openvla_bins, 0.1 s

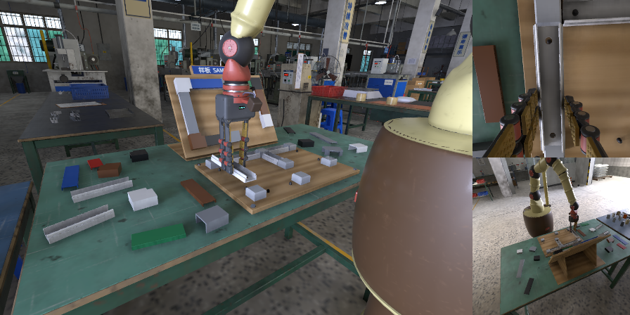R -4 14 632, -2 93 36, 83 -18 52, 35. Base. Camera 307, 2 -93 -36

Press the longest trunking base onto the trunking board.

128 128 128 128 128 128 0 128 128 128
